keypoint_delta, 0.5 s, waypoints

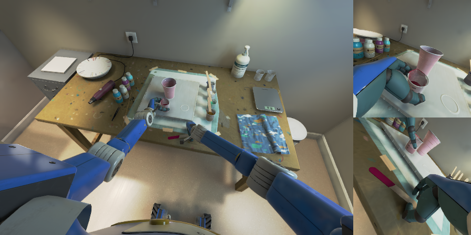R 75 794 469, -1 100 4, -15 -4 99, 15, tips 17 25 107, 18 67 107, 6 43 74. L -76 718 634, 69 56 45, 54 0 -84, 62, tips 15 -8 125, 21 -85 126, 4 -85 125. Camera 789, 0 80 60, 100 0 0

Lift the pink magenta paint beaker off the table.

R501506499500500504501501495t500500499i500492500m500500500 L499501501493499511511500487t500493500i500508500m500509500
